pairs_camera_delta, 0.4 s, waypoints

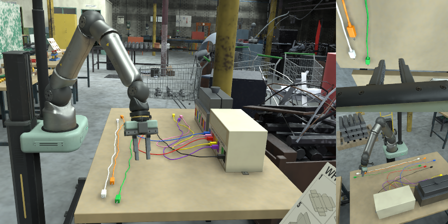R -87 151 1039, 7 99 -11, 96 -4 27, 28. Base. Camera 533, 3 -96 -27

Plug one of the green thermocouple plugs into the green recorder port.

position x=-68 y=+63 z=-92 rotation rx=-0.7 ry=+15.2 rz=+4.3 grip=+1 | base forward=+0 left=+0 turn_left=+0.0
